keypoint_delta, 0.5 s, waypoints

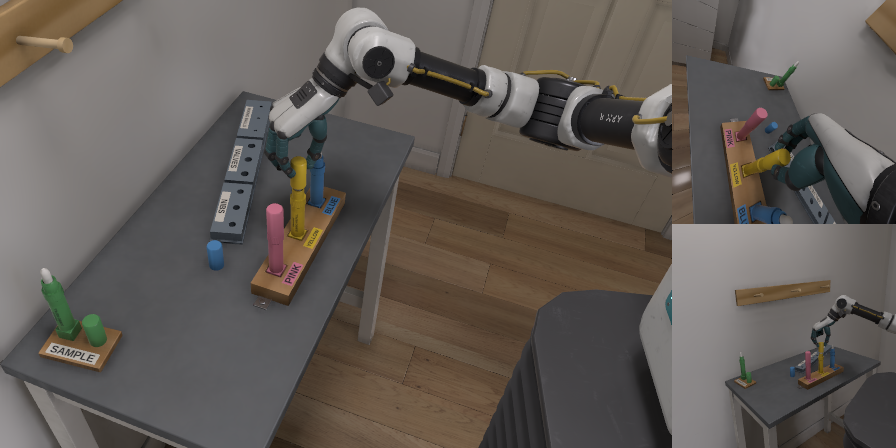R -28 647 775, 0 100 1, -91 0 -42, 19, tips 15 28 125, 24 61 125, 7 62 126, -10 43 56, -22 42 51. Base. Camera 833, 4 71 71, 100 -5 0

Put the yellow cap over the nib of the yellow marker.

R500524500487501494513501507t502510498i499494498m500495498r500499500l500500500 B500500500
